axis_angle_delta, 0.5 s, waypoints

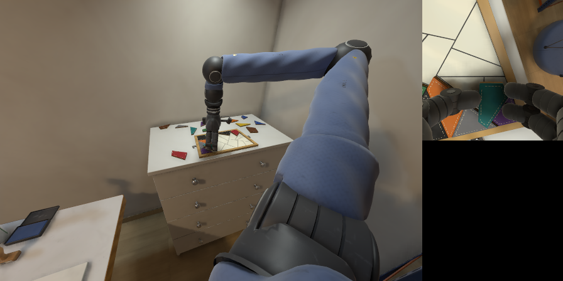R 477 -546 29, 0 2 -100, -54 84 1, 29, tips 0 -27 159, 15 24 161, -15 24 160. Base. Head -51 32. Camera 109 -78 433, 54 -66 -53, -78 -63 0

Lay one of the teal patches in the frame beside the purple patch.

position: -0.5 -0.2 -0.2; rotation: -0.20 0.83 -0.52 0.6; gripper: 1.4; thumb: 0.0 0.4 -0.2; index: 0.0 -0.4 -0.1; middle: 0.0 -0.4 -0.2
base: 0.0 0.0 0.0
